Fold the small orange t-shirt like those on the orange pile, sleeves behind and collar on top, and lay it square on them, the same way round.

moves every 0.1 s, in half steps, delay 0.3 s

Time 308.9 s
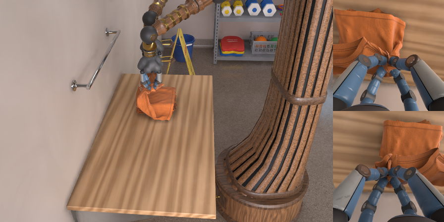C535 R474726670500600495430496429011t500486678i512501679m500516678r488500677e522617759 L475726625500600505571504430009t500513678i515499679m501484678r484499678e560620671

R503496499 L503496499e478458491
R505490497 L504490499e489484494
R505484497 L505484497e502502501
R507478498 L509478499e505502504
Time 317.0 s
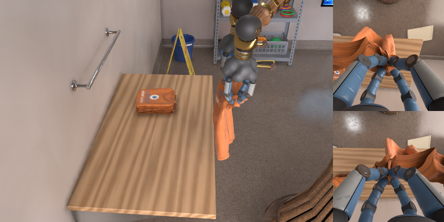C535 R562676558494600494425491435011t500486678i512501679m500516678r488500677e591587661 L559676515495600507565508425009t500513678i515498679m501484678r484499678e639575573

hold
hold
hold
hold
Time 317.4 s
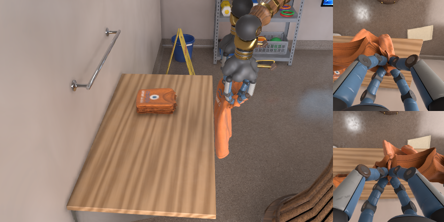C535 R562676557494600494425491435011t500486678i512501679m500516678r488500677e591587660 L559676514495600507565509425009t500513678i515498679m501484678r484499678e639575572

hold
hold
hold
hold
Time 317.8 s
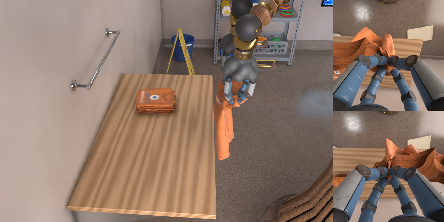C535 R562676558494600494425491435011t500486678i512501679m500516678r488500677e591587661 L559676514495600507565508425009t500513678i515498679m501484678r484499678e639575573

hold
hold
hold
hold
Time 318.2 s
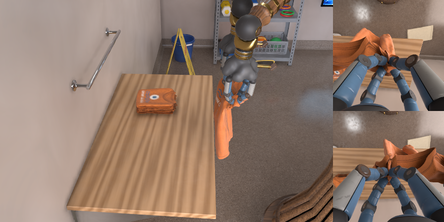C535 R562676557494600494425491435011t500486678i512501679m500516678r488500677e591587660 L559676514495600507565509425009t500513678i515498679m501484678r484499678e639575573

hold
hold
hold
hold
hold
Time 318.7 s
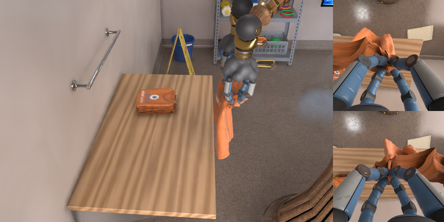C535 R562676557494600494425491435011t500486678i512501679m500516678r488500677e591587660 L559676514495600507565509425009t500513678i515498679m501484678r484499678e639575573

hold
hold
hold
hold
